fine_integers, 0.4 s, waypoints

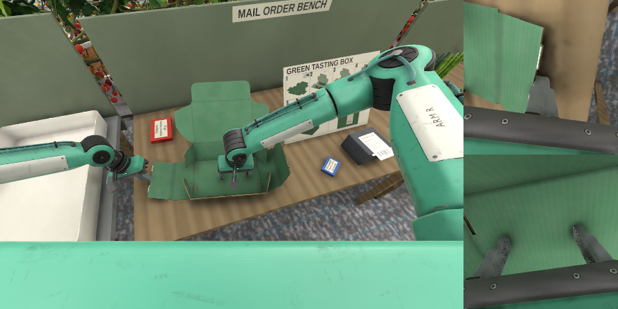R 463 -11 15, 9 1 -100, -9 100 0, 89. L 441 301 20, 4 -35 -94, -8 93 -35, 0. Base. Head 0 55. Camera 125 1 637, 57 0 -82, 0 -100 0
46307,-1150,1547,-1390,30530,47,8930,44120,30131,2012,-1368,30600,-5546,0,0,0,0,-5,9600

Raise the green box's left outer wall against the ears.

46303,-1174,703,-1385,30514,-7,8964,44391,27115,6869,-1244,29726,-9010,4044,2,-11,1,2,9597
